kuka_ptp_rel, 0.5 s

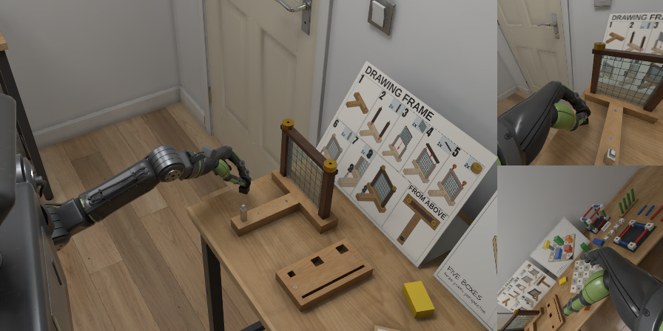R joints 9 72 9 130 -114 56 -69, 469 -267 349, 46 81 -37, 78 -57 -26, 96, tips 15 -12 123, 21 106 124, 4 106 125, -13 107 122, -28 104 102. L joints -2 28 14 107 15 -54 63, 511 427 79, 57 -27 -78, -58 -80 -14, 0, tips 16 -41 124, 25 -52 125, 9 -52 125, -10 -43 56, -22 -42 51. Torso joints 443. Base. Camera 199 -535 1052, 24 70 -68, 94 -33 -1

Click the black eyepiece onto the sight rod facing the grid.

L: PTP_REL {A1 -4.36, A2 14.07, A3 -1.57, A4 1.61, A5 28.81, A6 6.21, A7 -15.26}
L: SET_thumb({thumb_x -0.5, thumb_y 2.6, thumb_z 2.1})
L: SET_middle({middle_x 0.0, middle_y -0.4, middle_z 0.9})
L: SET_little({little_x -0.6, little_y -0.9, little_z -1.3})
